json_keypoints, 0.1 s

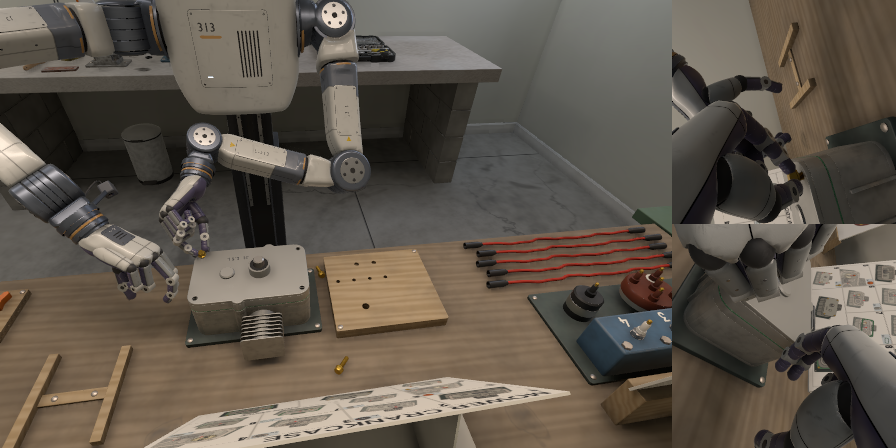R 532 -168 97, 29 4 -96, 22 97 10, 57, tips 15 10 124, 24 83 125, 7 83 126, -10 40 66, -22 39 60. L 450 -91 119, 68 40 -61, -50 87 1, 0, tips 15 -35 124, 17 -55 125, 7 -44 68, -10 -41 61, -22 -41 55. Base. Camera 991 80 604, -76 14 -63, 16 99 3
{"right": {"points": [497.4, -172.4, 211.5, 523.5, -205.4, 92.7, 540.5, -130.6, 100.6], "thumb": [15.2, 10.5, 124.0], "index": [23.9, 82.6, 125.4], "middle": [6.7, 82.5, 125.6], "ring": [-10.2, 40.1, 65.9], "little": [-21.6, 39.2, 60.0]}, "left": {"points": [368.2, -139.0, 192.2, 445.0, -82.2, 118.9, 454.9, -99.6, 118.6], "thumb": [15.1, -35.2, 124.1], "index": [16.5, -55.3, 124.8], "middle": [6.7, -44.2, 67.8], "ring": [-9.8, -41.3, 60.6], "little": [-21.5, -40.5, 54.8]}, "base": [0.0, 0.0, 0.000]}

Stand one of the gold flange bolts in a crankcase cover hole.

{"right": {"points": [498.1, -172.1, 211.2, 524.0, -205.4, 92.4, 541.1, -130.3, 100.3], "thumb": [15.3, 10.3, 123.9], "index": [24.0, 82.8, 125.5], "middle": [6.6, 83.1, 124.8], "ring": [-10.3, 40.8, 65.0], "little": [-21.6, 39.5, 59.3]}, "left": {"points": [370.3, -138.1, 191.4, 446.1, -79.8, 118.0, 457.7, -99.8, 117.6], "thumb": [15.0, -31.6, 124.2], "index": [16.2, -58.8, 124.9], "middle": [6.7, -44.1, 67.8], "little": [-21.3, -40.5, 54.8]}, "base": [0.0, 0.1, 0.000]}
